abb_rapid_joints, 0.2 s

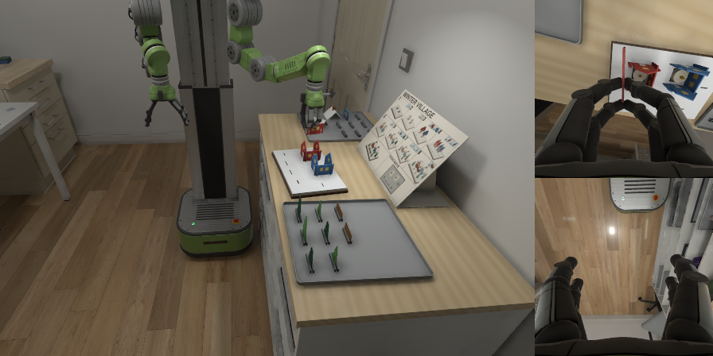R joints -14 -49 89 78 105 165 29, 367 -125 1006, 0 0 -100, 0 100 0, 126, tips 18 -74 147, 18 74 147, -18 74 147, -18 -74 147. L joints 34 -14 78 50 114 154 -88, 428 432 1001, -1 0 -100, 98 20 -1, 0, tips 18 5 146, 18 -7 146, -18 -4 146, -18 6 145. Torso joints 775. Base. Camera 1531 128 1524, -82 10 -57, 11 99 3
T_ROB_R: MoveAbsJ [-14.2,-49.2,89.5,77.9,105.1,164.5,29.3], vmax, fine, tool0;
T_ROB_R: g_MoveTo 126.1;
T_ROB_R: Set_thumb [18.4,-73.8,146.7];
T_ROB_R: Set_index [18.4,73.6,146.7];
T_ROB_R: Set_middle [-18.4,73.6,146.7];
T_ROB_R: Set_ring [-18.4,-73.6,146.7];
T_ROB_L: MoveAbsJ [33.9,-13.6,78.4,50.0,114.4,154.3,-87.7], vmax, fine, tool0;
T_ROB_L: g_MoveTo 0.0;
T_ROB_L: Set_thumb [18.5,4.9,146.3];
T_ROB_L: Set_index [18.4,-7.4,146.3];
T_ROB_L: Set_middle [-18.4,-3.7,146.2];
T_ROB_L: Set_ring [-18.4,5.8,145.4];
Set_torso [774.5];
Set_base [0.0,0.0,0.0];

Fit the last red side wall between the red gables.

T_ROB_R: MoveAbsJ [-14.2,-49.3,89.5,78.0,105.2,164.6,29.4], vmax, fine, tool0;
T_ROB_L: MoveAbsJ [30.5,-12.9,75.7,51.5,116.3,152.7,-87.1], vmax, fine, tool0;
T_ROB_L: Set_thumb [18.4,-20.2,130.7];
T_ROB_L: Set_index [18.4,27.8,123.5];
T_ROB_L: Set_middle [-18.4,30.4,121.9];
T_ROB_L: Set_ring [-18.4,-26.4,123.3];
